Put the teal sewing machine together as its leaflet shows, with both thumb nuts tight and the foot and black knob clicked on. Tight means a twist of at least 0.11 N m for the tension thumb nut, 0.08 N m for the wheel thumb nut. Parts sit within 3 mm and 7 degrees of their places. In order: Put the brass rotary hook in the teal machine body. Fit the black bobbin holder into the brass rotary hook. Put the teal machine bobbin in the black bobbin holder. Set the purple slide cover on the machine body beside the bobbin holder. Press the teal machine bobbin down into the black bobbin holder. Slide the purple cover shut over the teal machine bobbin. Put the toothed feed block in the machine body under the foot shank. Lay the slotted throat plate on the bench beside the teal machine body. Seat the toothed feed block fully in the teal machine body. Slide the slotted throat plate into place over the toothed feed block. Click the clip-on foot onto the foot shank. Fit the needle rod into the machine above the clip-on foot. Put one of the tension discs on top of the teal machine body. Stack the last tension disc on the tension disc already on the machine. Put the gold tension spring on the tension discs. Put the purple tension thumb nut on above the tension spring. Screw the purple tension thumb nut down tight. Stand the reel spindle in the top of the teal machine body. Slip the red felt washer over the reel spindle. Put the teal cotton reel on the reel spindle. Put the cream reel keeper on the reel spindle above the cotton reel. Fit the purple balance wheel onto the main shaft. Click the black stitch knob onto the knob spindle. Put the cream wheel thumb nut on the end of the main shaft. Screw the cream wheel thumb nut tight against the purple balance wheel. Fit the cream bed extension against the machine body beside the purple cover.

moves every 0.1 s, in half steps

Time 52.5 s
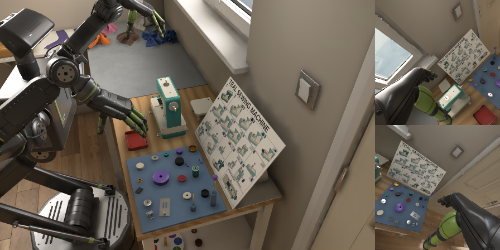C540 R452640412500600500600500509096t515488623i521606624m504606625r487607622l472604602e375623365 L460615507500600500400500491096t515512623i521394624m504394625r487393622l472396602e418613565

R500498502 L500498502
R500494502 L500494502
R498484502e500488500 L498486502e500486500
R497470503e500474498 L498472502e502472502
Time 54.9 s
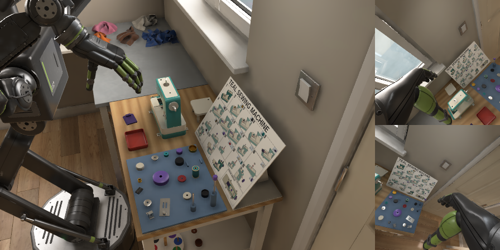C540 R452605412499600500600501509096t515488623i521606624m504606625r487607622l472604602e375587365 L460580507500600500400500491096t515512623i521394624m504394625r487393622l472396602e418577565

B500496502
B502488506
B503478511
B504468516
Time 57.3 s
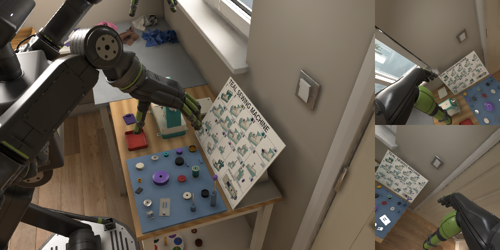C540 R486605375499600500596501530096t515488623i521606624m504606625r487607622l472604602e420587313 L473580470500600501405500470096t515512623i521394624m504394625r487393622l472396602e420577517

hold
hold
L498500500
L504504501
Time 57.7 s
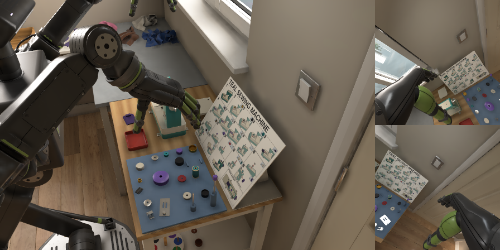C540 R486605376499600500596501530096t515488623i521606624m504606625r487607622l472604602e420587313 L473580470500600500405500470096t515512623i521394624m504394625r487393622l472396602e420577517

L512510503500498500500
L519518506498496498500e518520500
L527528506e524530501
L535538508498496498500e528538502
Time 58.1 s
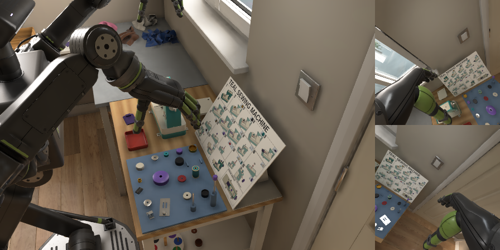C540 R486605376499600500596501530096t515488623i521606624m504606625r487607622l472604602e420587313 L479585471501600500405501468096t515512623i521394624m504394625r487393622l472396602e423581518

L541546507497494497500e532544503
L546556506497492497500e536554502
L550564507497492495500e536562502
L552572507495492495500e536572502
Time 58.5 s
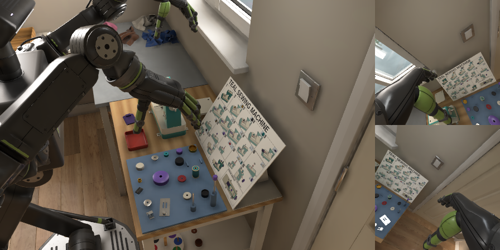C540 R486605376499600500596501530096t515488623i521606624m504606625r487607622l472604602e420587313 L490598472504600497407503463096t515512623i521394624m504394625r487393622l472396602e431592518

L554580507493492494500e535580501
L552588507493490492500e533590501
L550594507493488492500e529596496
L546598506491488492500e524602495
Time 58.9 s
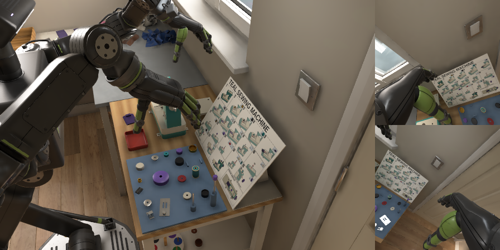C540 R486605376499600500596501530096t515488623i521606624m504606625r487607622l472604602e420587313 L502618473509599492411504456096t515512623i521394624m504394625r487393622l472396602e438611518

L542602505491486492500e519610488
L536604504491484492500e509610488
L527608506491484492500e501610486
L519606508490484492500e491614486
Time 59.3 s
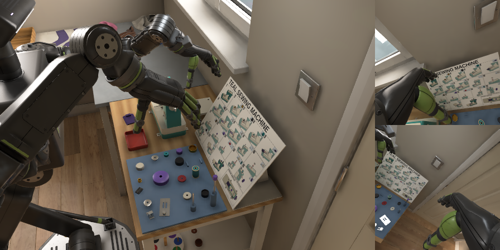C540 R486605376499600500596501530096t515488623i521606624m504606625r487607622l472604602e420587313 L510642473516598486416506445096t515512623i521394624m504394625r487393622l472396602e440635516

L512608509490482492500e484614480
L504604511491480492500e476608477
L497600512493478494500e469602473
L491598514493478494500e463596472
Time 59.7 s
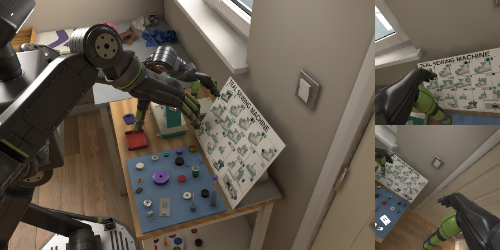C540 R486605376499600500596501530096t515488623i521606624m504606625r487607622l472604602e420587313 L512664475523596483426505433096t515512623i521394624m504394625r487393622l472396602e435659511

L484594515493478494500e457590472
L478588516495478495500e455584472
L474580517497478497500e453574471
L471574518498480498500e453564473
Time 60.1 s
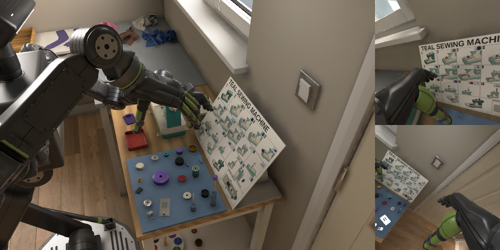C540 R486605376499600500596501530096t515488623i521606624m504606625r487607622l472604602e420587313 L508681478528594483437505422096t515512623i521394624m504394625r487393622l472396602e425678505

L470566518498482498500e452554475
L468560516498482498500e454548476
L470550516500484498500e460540477
L472542514502486500500e465532480
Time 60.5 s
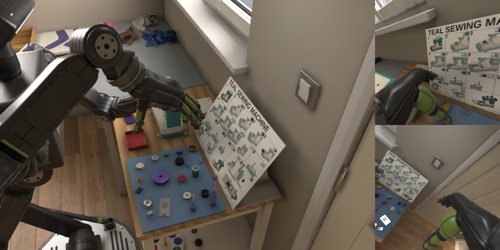C540 R486605376499600500596501530096t515488623i521606624m504606625r487607622l472604602e420587313 L502695482532594486448505415096t515512623i521394624m504394625r487393622l472396602e415688500

L475534511500490500500e471524483
L481524510500492500500e478518487
L486516507500494500500e486512491
L491506504
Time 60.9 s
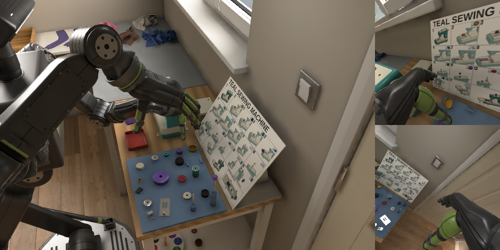C540 R486605376499600500596501530096t515488623i521606624m504606625r487607622l472604602e420587313 L499700484533594488453505412096t515512623i521394624m504394625r487393622l472395602e410693498

L493504503
L493504503500498500500
hold
hold
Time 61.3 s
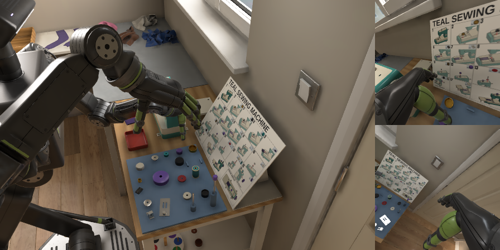C540 R486605376499600500596501530096t515488623i521606624m504606625r487607622l472604602e420587313 L499701484532594489453505412096t515512623i521394624m504394625r487393622l473395602e410693498

L513496505
L528490510l499500500
L523490507
hold
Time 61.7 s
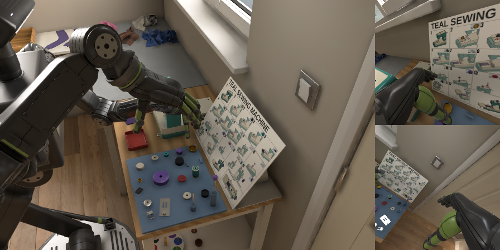C540 R486605376499600500595501530096t515488623i521606624m504606625r487607622l472604602e420587313 L503700485532594489454505411096t515512623i521394624m504394625r487393622l472396603e413691497

hold
hold
hold
hold
L497496503
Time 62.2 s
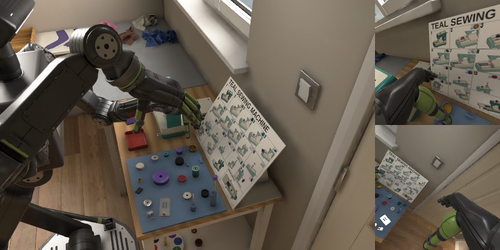C540 R486605376499600500596501530096t515488623i521606624m504606625r487607622l472604602e420587313 L503699485532594489454505411096t515512623i521394624m504394625r487393622l472396603e413691497

hold
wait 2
Lm500501500
Li498500500m500515500r500508501l500501500
Li496500500m500547485r500538496l502520506
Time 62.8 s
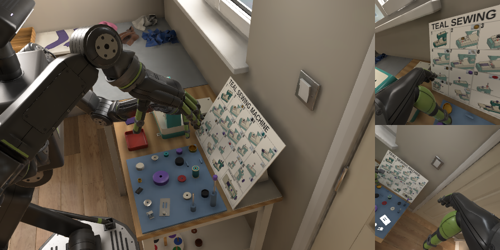C540 R486605376499600500596501530096t515488623i521606624m504606625r487607622l472604602e420587313 L503699486532594489454505411096t515512623i520394624m504402625r487398622l472398604e413691497

Li495500500m501556465r502563471l505550498
Li496500500m502544453r502555450l507562471
Lm502519463r503529450l505542452
Ll502516461
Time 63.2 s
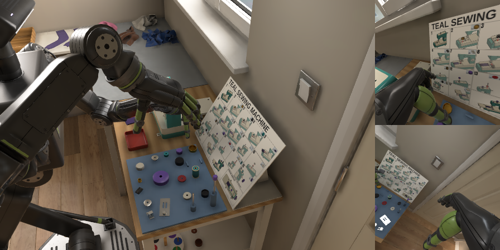C540 R486605376499600500596501530096t515488623i521606624m504606625r487607622l472604602e420587313 L503699486532594489454505411072t515512623i516395624m506456578r490460572l479462571e413691497

Ll500500481
Lr500500497
L505498503t500489501i500517501m500500499l501499497
L519498506
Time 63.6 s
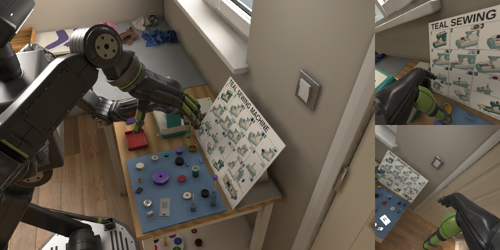C540 R486605376499600500596501530096t515488623i521606624m504606625r487607622l472604602e420587313 L504699486532594489454505411061t515507624i515404625m506456575r490460566l479461560e413690497

L515512505t500487501i500515501
L496542501498500498500t500488500i500512500
L474564496t500487500i500506500
L460566494t500488500i500505500e451528508
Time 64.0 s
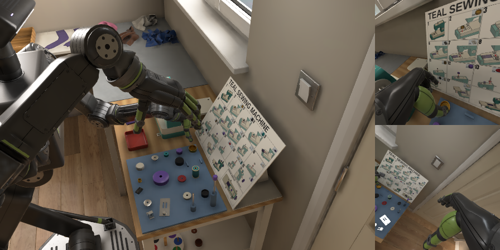C540 R486605376499600500596501530096t515488623i521606624m504606625r487607622l472604602e420587313 L503709485533594488454505411039t515491624i515418625m506456574r490460566l479461560e410693497

L461556492t500495500i500503500e462518523
L475542495t500496500e477508524
L486528499t500496500i500506500r500500499e487504512
Lt500498500i500501500r500499500
